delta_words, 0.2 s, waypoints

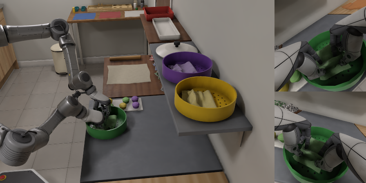R -222 890 1090, 2 93 38, 100 0 -7, 9, tips 16 33 134, 17 68 135, 6 48 79, -11 43 71. L -211 890 1154, -3 98 -17, -99 0 14, 7, tips 16 -33 134, 17 -67 135, 7 -47 80, -11 -43 71. Base. Camera 919, -1 54 84, 100 3 0

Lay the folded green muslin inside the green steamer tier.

R left 1 open 10t499492500i499510500m500499501r500500500 L left 1 down 1 open 11t498510500i499493500m500500499r500500500 B500500500
